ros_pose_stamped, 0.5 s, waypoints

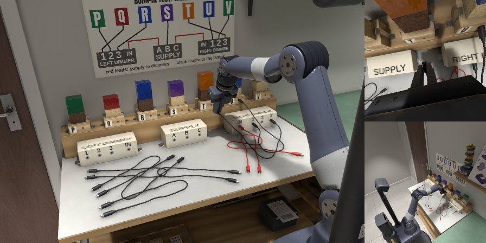R 682 60 131, 42 4 -91, 10 -100 0, 11. Base. Camera -345 546 621, 86 -28 -43, -33 -94 -5
pose: {position: {x: 0.6816, y: 0.0598, z: 0.1307}, orientation: {x: -0.975, y: -0.048, z: -0.216, w: 0.010}}
gripper: {position: 0.0106}
base: {forward: 0.0000, left: 0.0000, turn_left: 0.000}

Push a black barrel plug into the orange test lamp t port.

pose: {position: {x: 0.7195, y: 0.0511, z: 0.1341}, orientation: {x: -0.976, y: 0.001, z: -0.216, w: -0.001}}
gripper: {position: 0.0000}
